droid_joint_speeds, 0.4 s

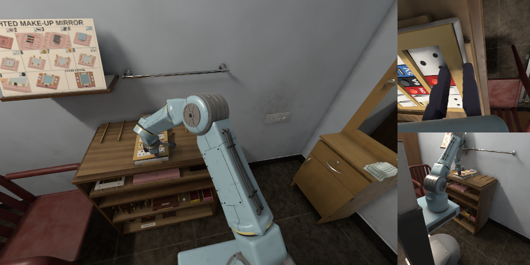R joints -14 44 26 90 -48 56 -51, 575 276 853, 14 -4 -99, -99 -2 -14, 17. Torso joints 439. Base. Head -11 40. Camera 24 169 1437, 76 -14 -64, -19 -98 0

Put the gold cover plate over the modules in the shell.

[0.00, 0.00, 0.00, -0.01, 0.01, 0.01, -0.01, 0.60, 0.000, 0.000, 0.000, 0.000, 0.00, 0.00]
